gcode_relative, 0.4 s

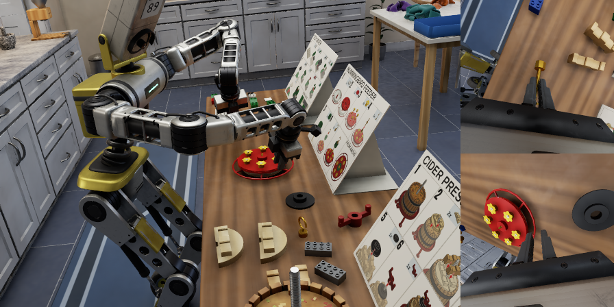R 501 -60 868, -25 35 -90, 52 -74 -43, 16. L 293 230 881, -11 37 -92, 90 44 7, 7. Base. Camera 688 -1250 1506, -24 86 -44, 97 22 -10

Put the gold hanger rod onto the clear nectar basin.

T1 G91 G1 X-3.6 Y19.1 Z-25.4 A1.5 B1.3 C0.7 S16.1
T2 G91 G1 X28.1 Y-37.4 Z4.8 A-13.3 B-8.3 C4.9 S0.5
